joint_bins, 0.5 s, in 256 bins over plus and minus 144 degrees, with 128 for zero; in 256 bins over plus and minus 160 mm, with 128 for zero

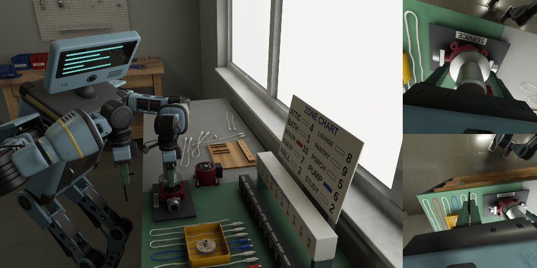R joints 139 54 -85 108 -74 105 -158, 468 -274 224, -1 0 -100, -57 82 0, 4. L joints 118 5 -81 85 86 -99 108, 496 -40 103, 0 0 -100, -49 87 0, 87. Torso joints 347. Base. Camera 997 -986 737, -33 85 -40, 94 35 -4

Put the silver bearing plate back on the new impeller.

128 128 128 128 128 128 128 1 128 127 128 127 128 128 127 174 128 128 128 128
